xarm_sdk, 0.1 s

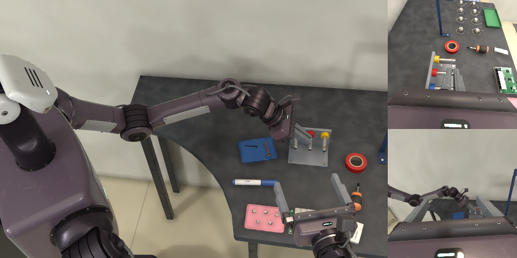R 511 -281 1204, 31 95 -7, 95 -31 -9, 110. L 721 -29 919, 55 -45 -70, -63 -78 -1, 5. Camera 163 -643 2042, 21 58 -79, 88 -46 -11
right.set_servo_cartesian([510.9, -281.0, 1204.4, -128.6, -83.6, 20.3])
right.set_gripper_position(850)
left.set_servo_cartesian([720.6, -29.0, 919.0, -179.6, -45.3, -39.5])
left.set_gripper_position(36)

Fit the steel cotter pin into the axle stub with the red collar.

right.set_servo_cartesian([510.8, -281.1, 1204.4, -129.1, -83.6, 20.9])
left.set_servo_cartesian([720.4, -29.0, 918.8, -179.6, -45.3, -39.5])
left.set_gripper_position(0)
